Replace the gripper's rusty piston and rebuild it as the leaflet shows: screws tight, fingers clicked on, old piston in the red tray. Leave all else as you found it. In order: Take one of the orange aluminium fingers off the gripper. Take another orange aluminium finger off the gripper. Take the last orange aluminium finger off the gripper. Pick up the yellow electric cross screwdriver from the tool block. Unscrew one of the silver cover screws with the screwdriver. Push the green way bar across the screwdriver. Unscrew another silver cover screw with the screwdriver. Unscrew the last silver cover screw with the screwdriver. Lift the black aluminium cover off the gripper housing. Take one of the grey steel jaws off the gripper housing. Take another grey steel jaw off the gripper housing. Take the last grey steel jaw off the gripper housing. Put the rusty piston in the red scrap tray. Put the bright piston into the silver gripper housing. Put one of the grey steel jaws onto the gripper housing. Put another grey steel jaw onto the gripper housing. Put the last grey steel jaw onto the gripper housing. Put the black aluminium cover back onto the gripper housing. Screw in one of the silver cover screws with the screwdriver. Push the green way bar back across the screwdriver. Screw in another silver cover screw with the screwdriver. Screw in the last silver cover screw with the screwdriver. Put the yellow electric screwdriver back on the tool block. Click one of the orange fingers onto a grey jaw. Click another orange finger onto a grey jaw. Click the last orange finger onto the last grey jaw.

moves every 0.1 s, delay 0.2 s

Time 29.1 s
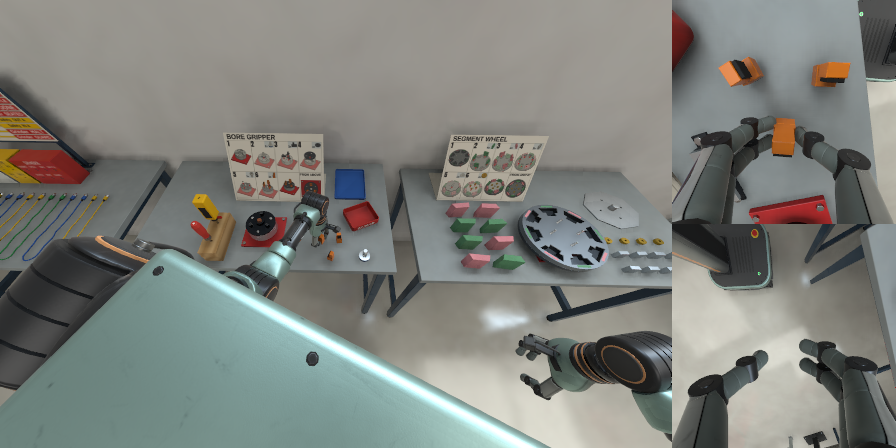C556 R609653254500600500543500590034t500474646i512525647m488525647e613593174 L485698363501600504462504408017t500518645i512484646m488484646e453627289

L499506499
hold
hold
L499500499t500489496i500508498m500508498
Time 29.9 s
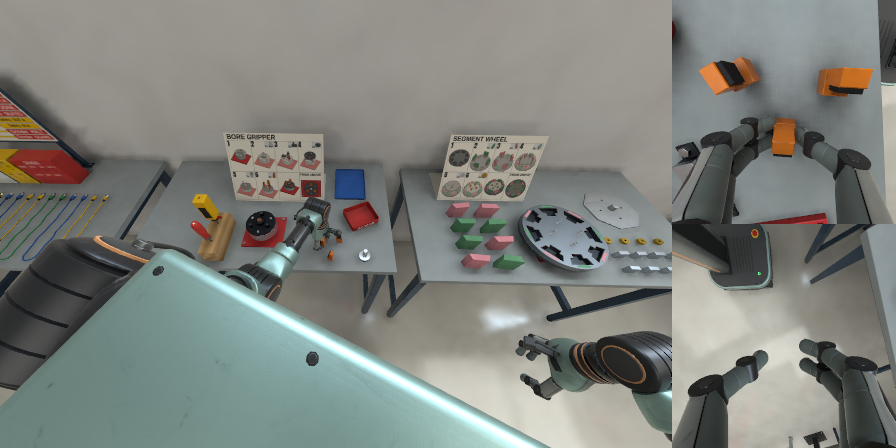C556 R610653254500600500543500590034t500474646i512525647m488525647e613593174 L486703363501600504463504407019t500519645i512483647m488483646e454626289

L499481499t500504500i500496500m500496500
L498478500t500512500i500488500m500488500
L496479500500499500500t500519500i500481500m500481500
L489475501500495500500t500518500i500482500m500482500
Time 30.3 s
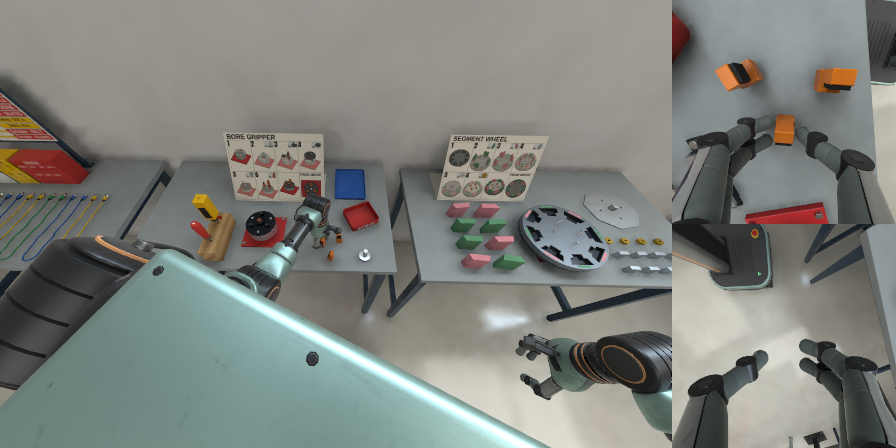C556 R610653254500600500543500590034t500474646i512525647m488525647e613593174 L485697362501600504463504407030t500524646i512477647m488477646e453627288

L481471503500491500500
L470470507499486499500t500505500i500494500
L460472510499482499500
L455475511499480499500
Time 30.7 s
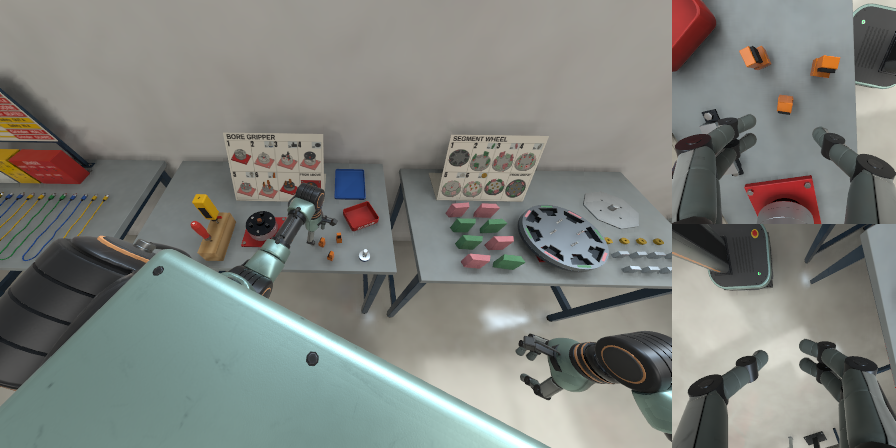C556 R609653254500600500543500590034t500474646i512525647m488525647e613593174 L477685364501600504476504403064t500542646i512460647m488460646e445627289

L452476512499479499500m500499500
L452477514499479499500
L454478514499480500500
L453477514499481500500
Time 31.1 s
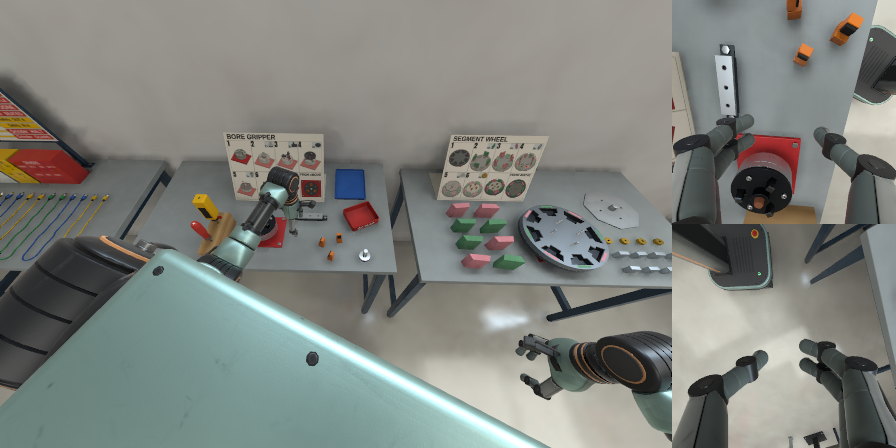C556 R610653254500600500543500590034t500474646i512525647m488525647e614593174 L458675370501600503506503400065t500542646i512459647m488459646e427621295

L453477514500481499500
L454478514500480499500
L453477514499480500500
L454477514499481500500
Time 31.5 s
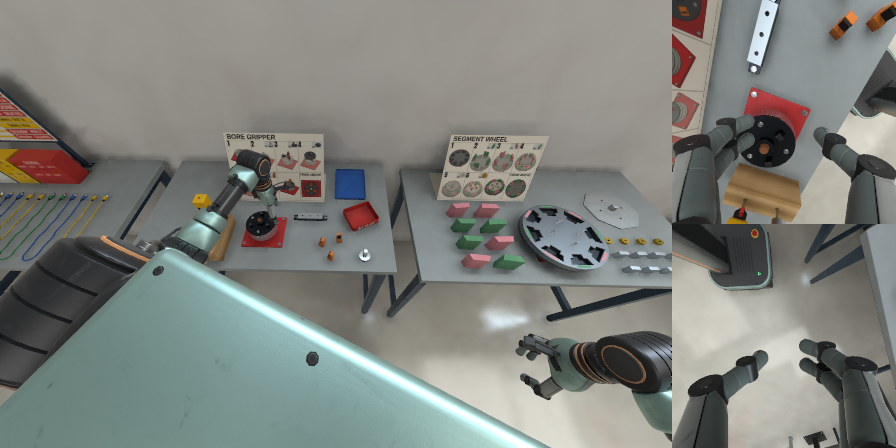C556 R610653254500600500543500590034t500474646i512525647m488525647e613593174 L438665376501600503536502407066t500542646i512459647m488459646e410610300

L453477514500480500500
L453476512500479500500
L454475510499479500500
L454476509499478500500
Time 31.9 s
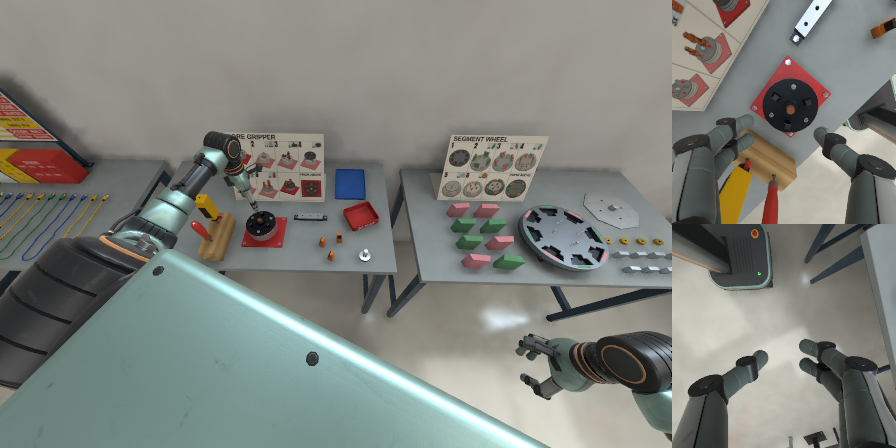C556 R610653254500600500543500590034t500474646i512525647m488525647e614593174 L418655383500600502562501422066t500542646i512459647m488459646e399598304

L453478507500476500500
L452482502500472500500
L453488495499470500500
L457494489500469500500
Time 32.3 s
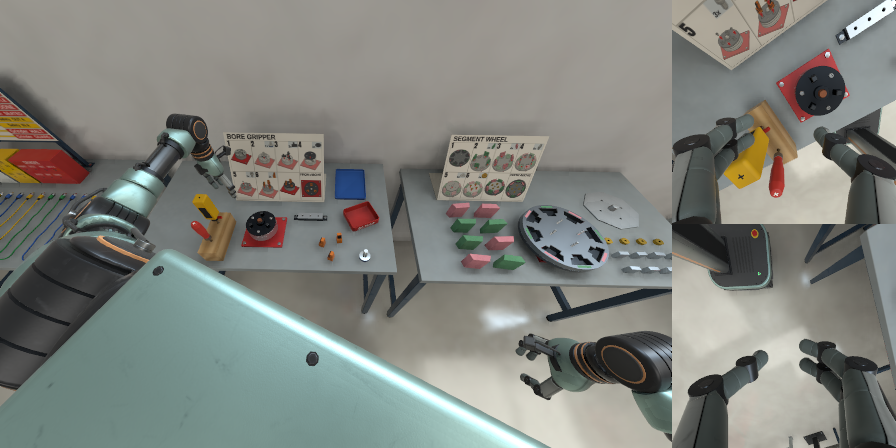C556 R610653254500600500543500590034t500474646i512525647m488525647e614593174 L397646386500600501587500450066t500542646i512459647m488459646e391587306

L462500484500469501500
L475502485499477501500
L486503488499485500500
L495502494500493500500
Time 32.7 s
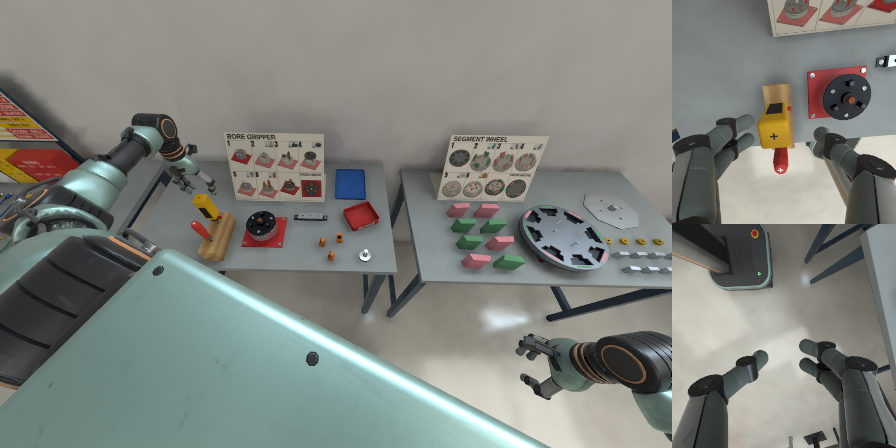C556 R610653254500600500543500590034t500474646i512525647m488525647e614593174 L382646381500600500600500490066t500542646i512459647m488459646e384577302

hold
hold
hold
hold
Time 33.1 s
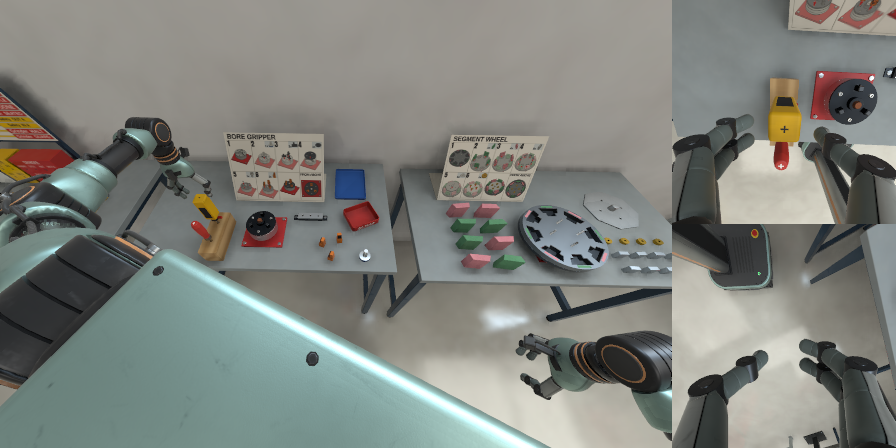C556 R610653254500600500543500590034t500474646i512525647m488525647e613594174 L380646380500600500600500497066t500542646i512459647m488459646e383575301

hold
L500498497
hold
hold
hold
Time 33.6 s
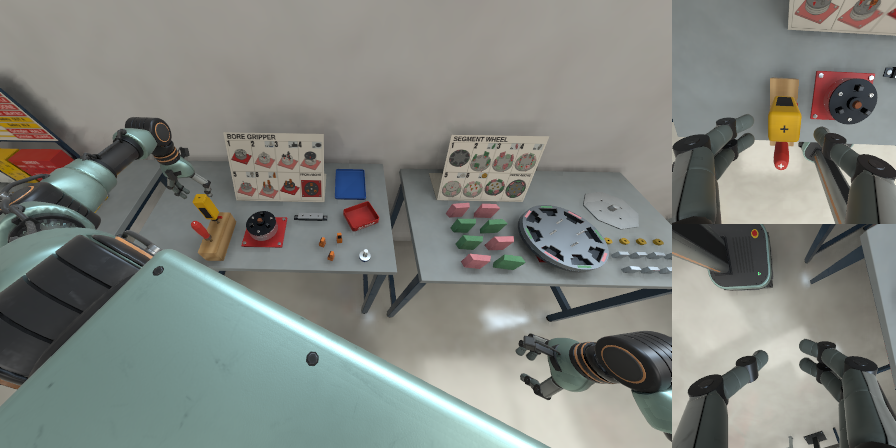C556 R610653254500600500543500590034t500474646i512525647m488525647e614593174 L380646379500600500600500497066t500542646i512459647m488459646e382574301

L500508498t500495500i500505500m500505500
L500518498
L500526497500499500500t500495500i500505500m500505500
L499529497t500496500m500503500
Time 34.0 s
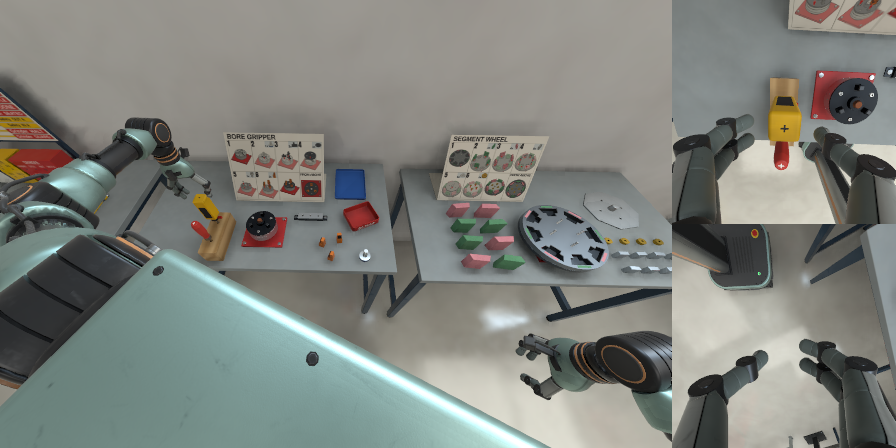C556 R610653254500600500543500590034t500474646i512525647m488525647e614593174 L380649379500600500600500497062t500540646i512461647m488461646e384578301

L499530498t500499500
L500528498501500501500
L501522498
L500514498
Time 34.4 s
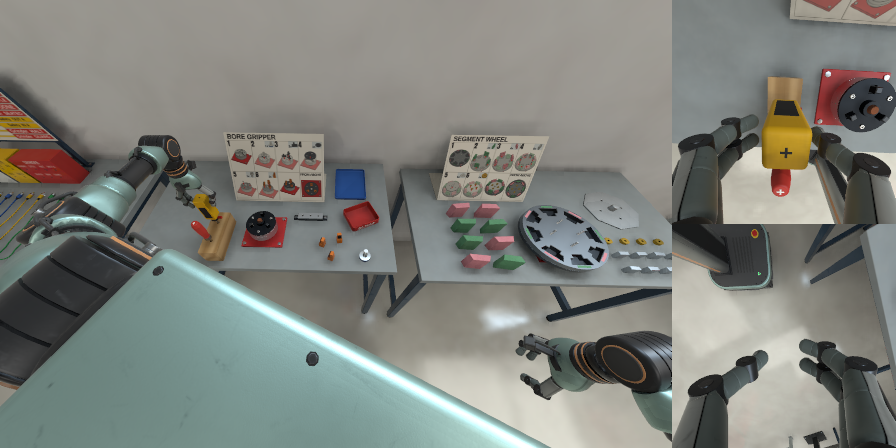C556 R610653254500600500543500590034t500474646i512525647m488525647e614593174 L380662379500600499600500498054t500536646i512465647m488465647e389587302

L500507499
hold
hold
hold
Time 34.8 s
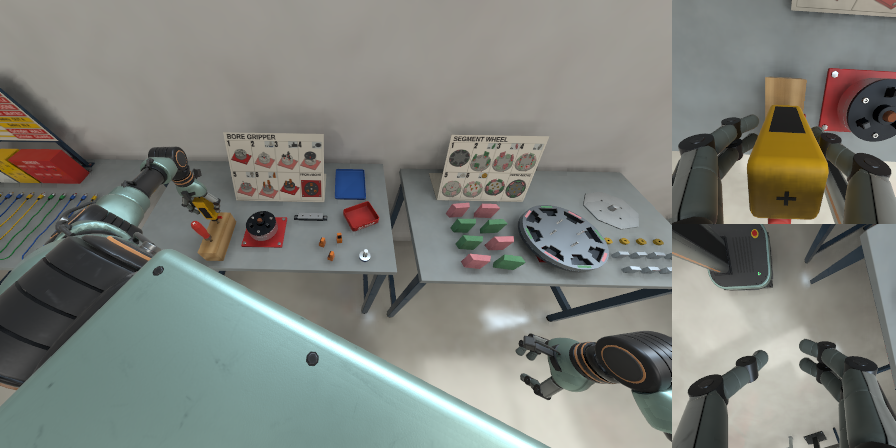C556 R610653254500600500543500590034t500474646i512525647m488525647e614593174 L380668379499600500600501497055t500536646i512465647m488465647e391590302

Lt500495500i500505500m500505500
hold
Lt500495500i500505500m500505500
Lt500495500i500506500m500505500
Lt500495500i500506500m500505500
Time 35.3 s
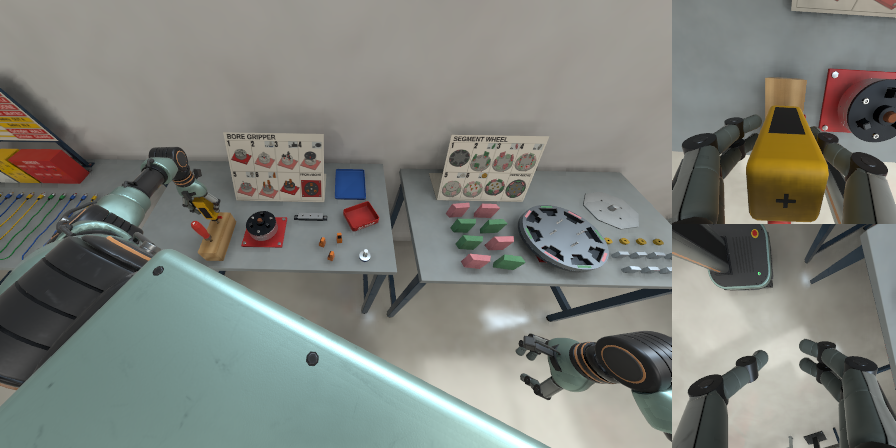C556 R610653254500600500543500590034t500474646i512525647m488525647e614593174 L380668379499600500600501497046t500532646i512469647m488469647e391590302

Lt500494500i500506500m500505500
Lt500499500i500501500m500505500
Lt500494498i500505498m500504499
Lt500484495i500512496m500511497
Lt500474490i500519494m500518494
L500496499t500473490i500520494m500519494
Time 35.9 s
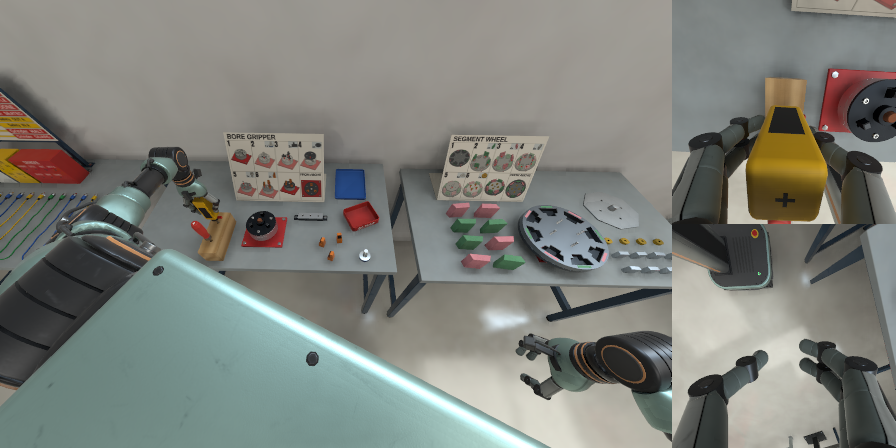C556 R610653254500600500543500590034t500474646i512525647m488525647e614593174 L380668379499600500600501497037t500528645i512474646m488474647e391590302

L500491499i500521494m500520494
L500481499t500474490
L501470499
L501461498i500521493
L501456498
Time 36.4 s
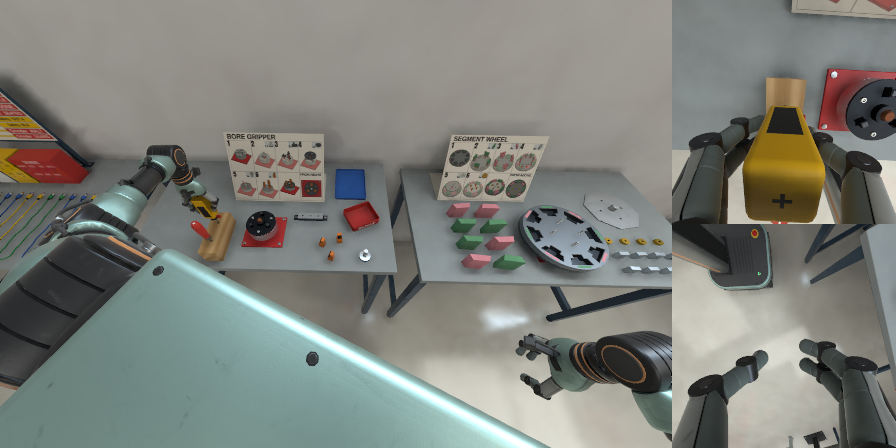C556 R610653254500600500543500590034t500474646i512525647m488525647e614593174 L380663378499600500600501498036t500527645i512474647m488474646e388586301

L501464498
L501482498
hold
hold
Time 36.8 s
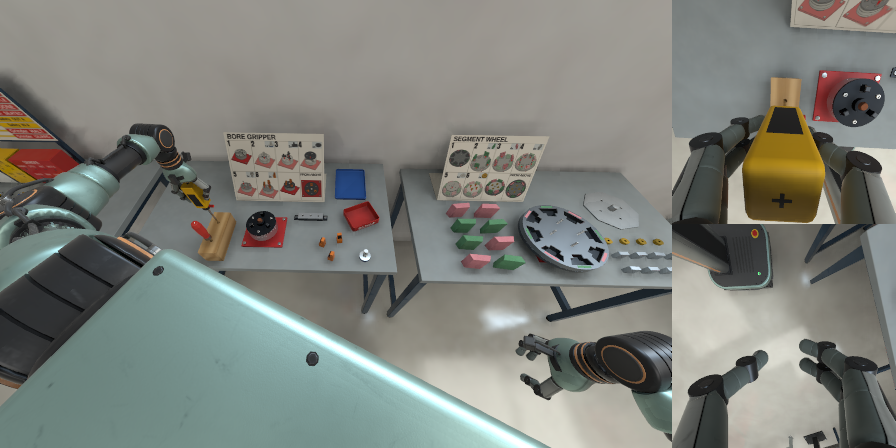C556 R610653254500600500543500590034t500474646i512525647m488525647e614593174 L380648379499600500600501497036t500527645i512474647m488474646e382574300

hold
L507496498
L517494497499502499500
L531492497499504498500
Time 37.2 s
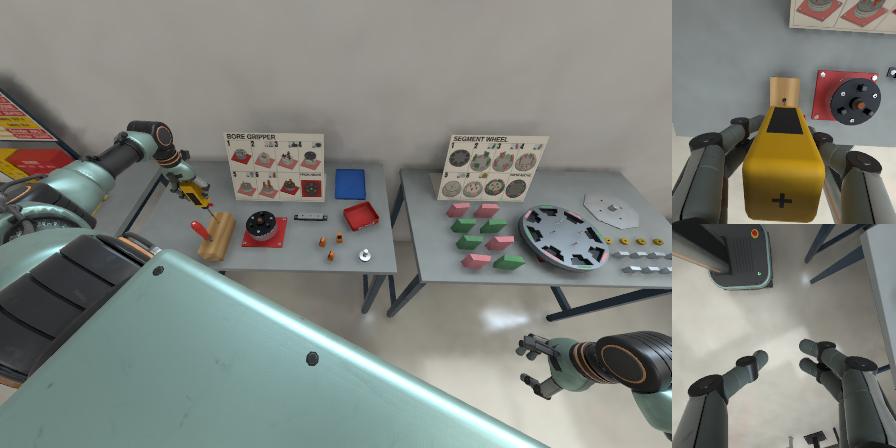C556 R610653254500600500543500590034t500474646i512525647m488525647e614593174 L380648378499600500600501498036t500527645i512474647m488474646e382574300

L542491497499505497500
L550489496499505496500
L552489496499506496500
L552490496499506496500
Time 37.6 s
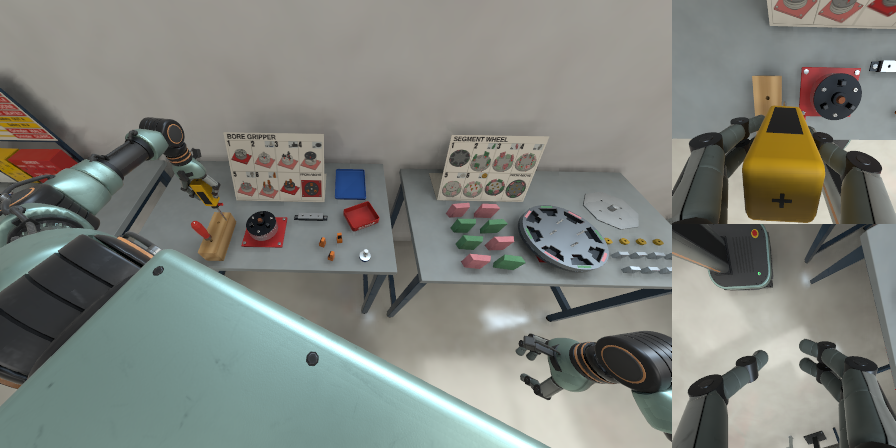C556 R610653254500600500543500590034t500474646i512525647m488525647e614593174 L395646378502600498600497492036t500527645i512474647m488474646e384577301

L554491497499506496500
L553493497499506496500
R500499499 L554496497499506496500
R498499506501500502500 L554499496499506496500
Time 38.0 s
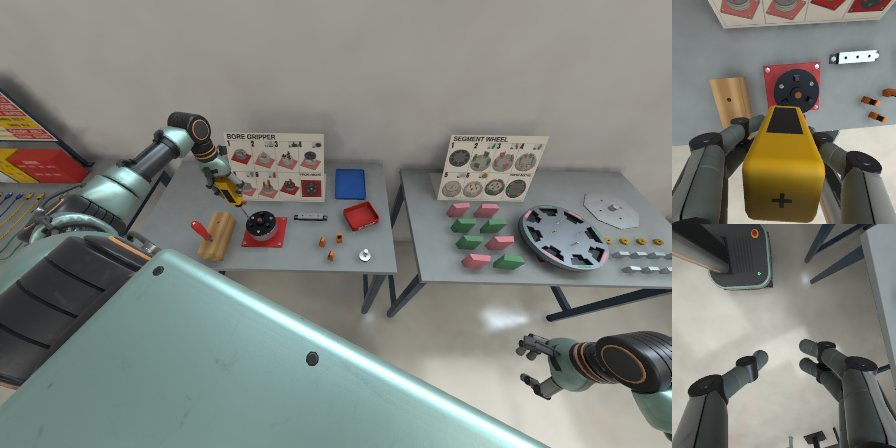C556 R610653254500600500543500590034t500474646i512525647m488525647e614593174 L418642377508600496598492483036t500527645i512474647m488474646e392589304

R495499516503501503500 L554501496499507495500
R491499530506502505500 L554502497499507495500
R487499542507503508500 L553503497499506496500
R484498550508503509500 L553503497500506496500
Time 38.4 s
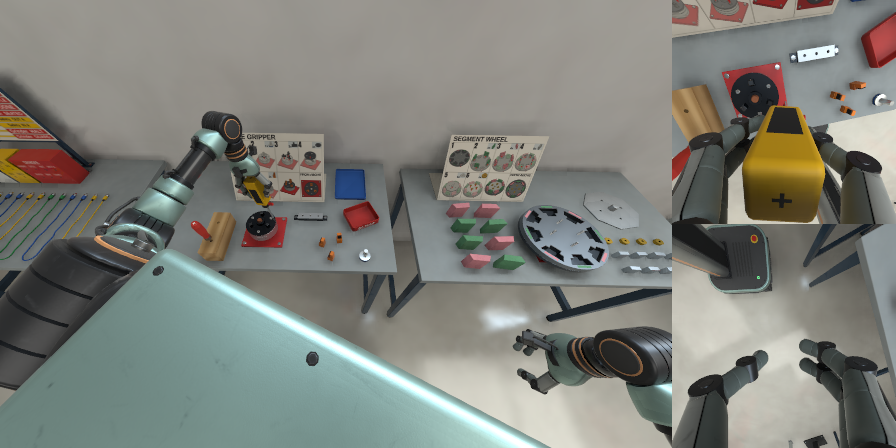C556 R608653259497600503544499590034t500474646i512525647m488525647e606605180 L441643376514599494595485473036t500527645i512474647m488474646e407603308

R484498552509503509500 L553502497500506496500
R484498552509503509500 L553502497500506495500
R483498552509503509500 L553502496500506495500
R484498551509503509500 L552502496500506496500
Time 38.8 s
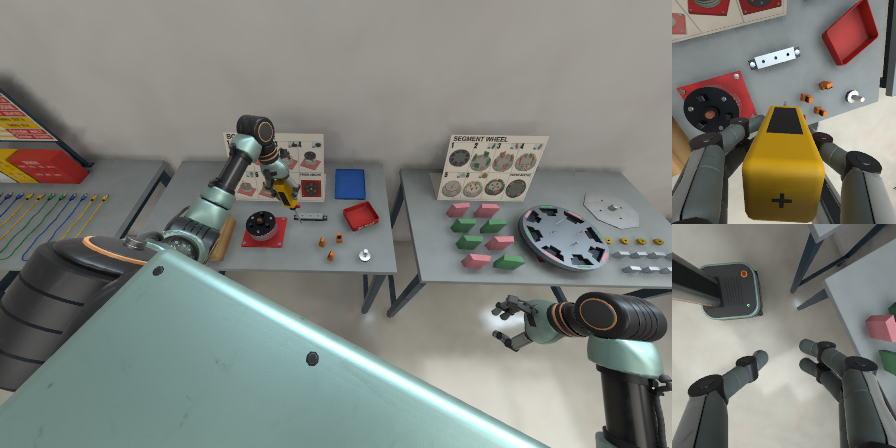C556 R601652281483597515548495587034t500474646i512525647m488525647e591622202 L465645375519598491591479465036t500527645i512474647m488474646e428612309

R483497552509503510500 L553502496500506496500
R484497553509503510500 L554502496500506495500
R484498553509503510500 L554502497501505495500
R484498552509503510500 L552502497501505495500
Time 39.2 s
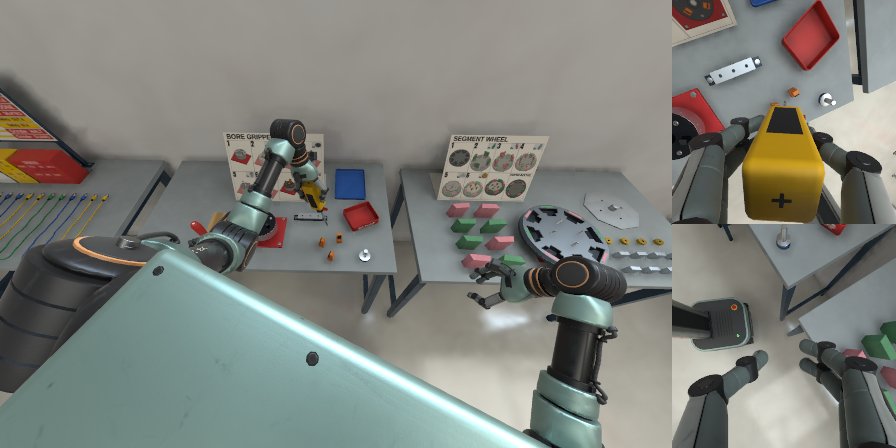C556 R594651305470591528553491584034t500474646i512525647m488525647e582626222 L489647374524596489586473457036t500527645i512474647m488474647e448615310

R483498552509503510500 L553502496501506495500
R484498551509503510500 L552501496501506496500
R484498550509503510500 L552501497501506495500
R485498549508503509500 L552502497500506495500
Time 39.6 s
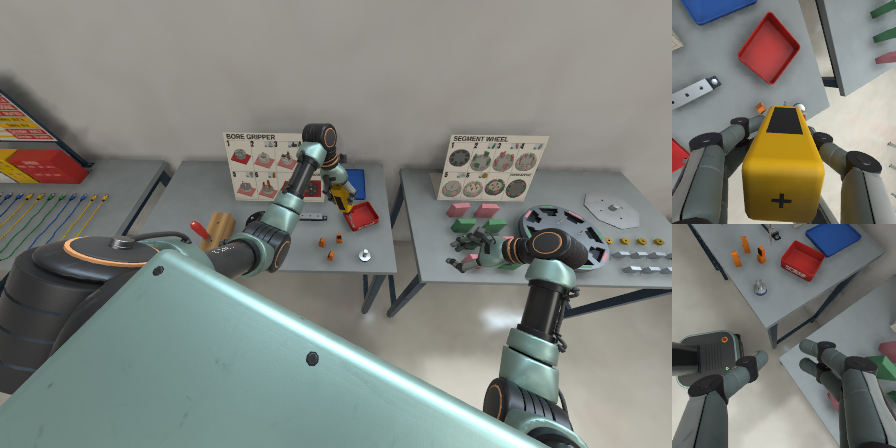C556 R586651329458581540558490581034t500474646i512525647m488525647e576623238 L512649372530595487580468449036t500527645i512474647m488474647e465613309

R485499547507503508500 L551502496500505496500
R480504543506502507500 L549501496501505496500
R476509536505502504500 L544501497501505495500
R476511528503502502500 L534500497501504496500
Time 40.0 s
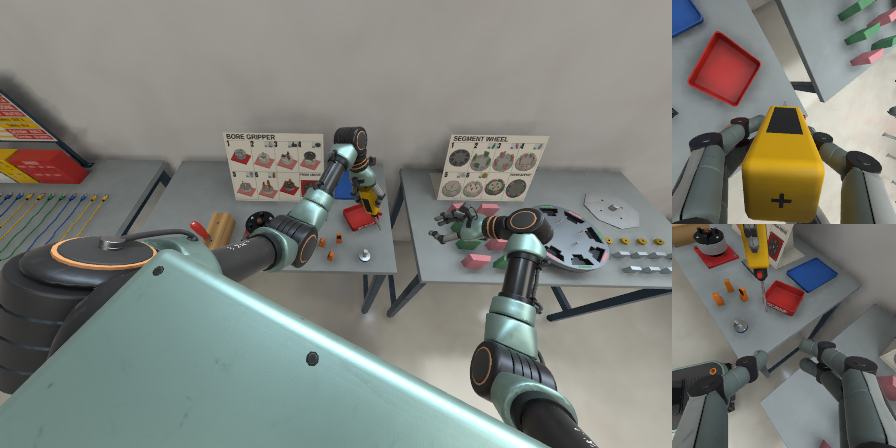C556 R579651351449570550562490578034t500474646i512525647m488525647e574617252 L535651371534593484573463443036t500527645i512474647m488474647e479606310

R480510519 L521499497
R488505508 L509498498500501499500
R496501500
hold
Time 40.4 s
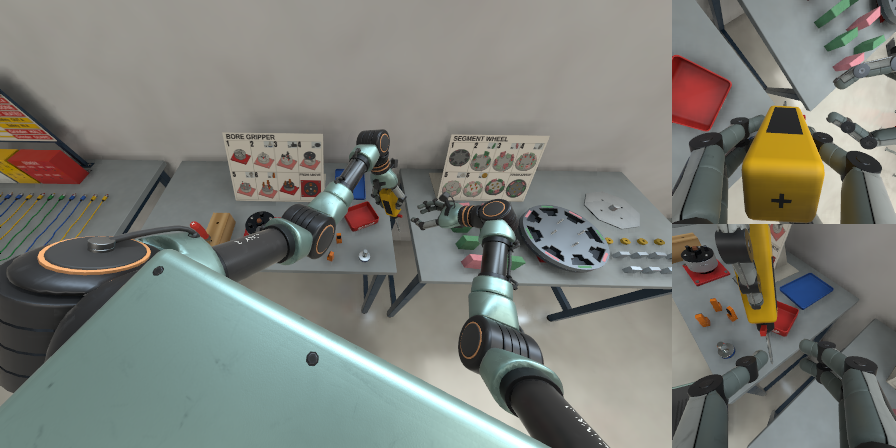C556 R569655363447567553563489577034t500474646i512525647m488525647e569614258 L549651371537591483569461439036t500527645i512474647m488474647e485600312

hold
hold
hold
L498498499
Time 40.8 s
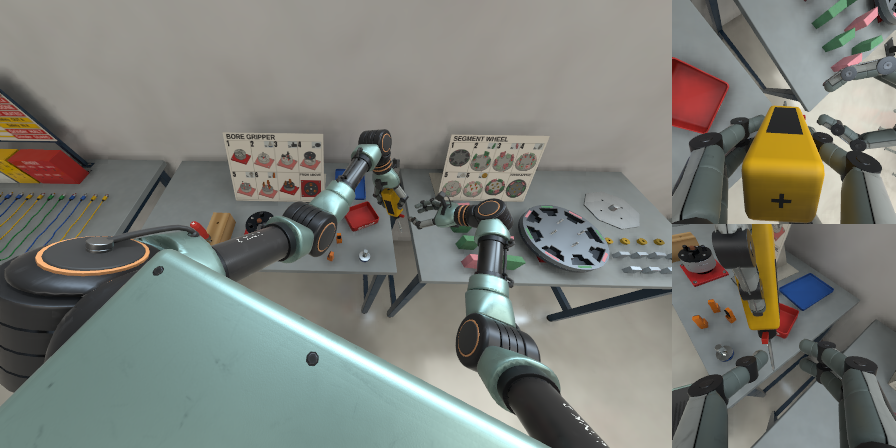C556 R569656363448567553564489576034t500474646i512525647m488525647e569614258 L549651371537591482568460439036t500527645i512474647m488474647e485600312

hold
L498497499
hold
hold
hold
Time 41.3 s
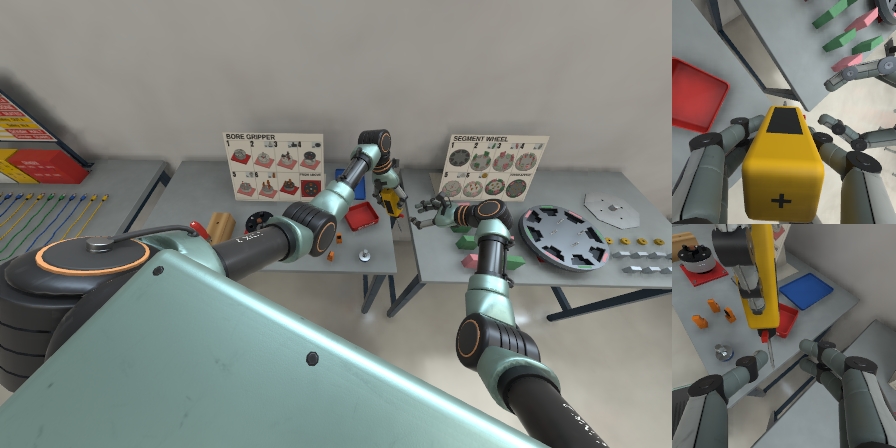C556 R569656363448567553564489576034t500474646i512525647m488525647e569614258 L548651371537591482568460439036t500527645i512474647m488474647e485600312

R494501504 Lm500521493
R489504509499499500500
R488504509
R490503507
R492502505
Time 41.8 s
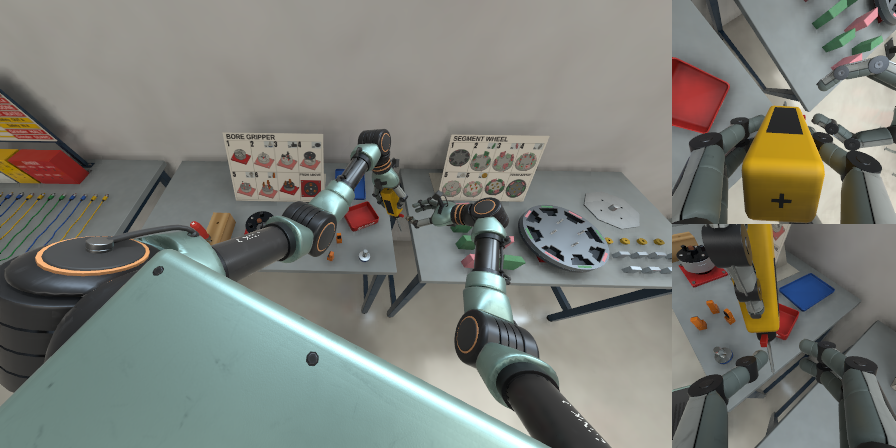C556 R566657366447567552563490577034t500474646i512525647m488525647e568611261 L548651371537591482568460439036t500527645i512474647m488474646e485600313

R493501504
hold
hold
hold
